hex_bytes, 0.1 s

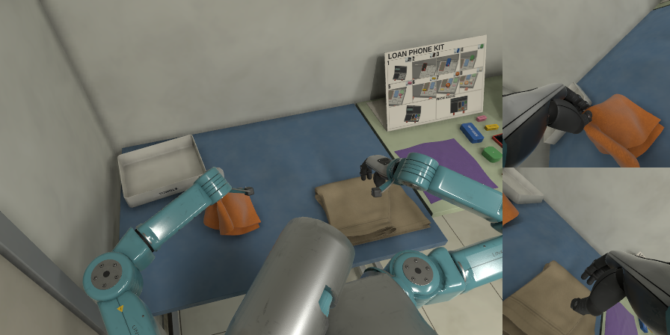R 293 789 622, -2 100 9, -22 -9 97, 41, tips 15 18 124, 22 75 126, 4 75 125. L -135 813 618, -1 100 5, 22 5 -97, 1, tips 20 -57 116, 22 -77 129, 4 -70 126. Base. Camera 1781, -4 75 66, 100 6 0

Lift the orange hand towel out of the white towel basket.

8008008008008008009278008008008008008008008008007AB7F981C7F3804800FFF800800800800800800800800800800800800
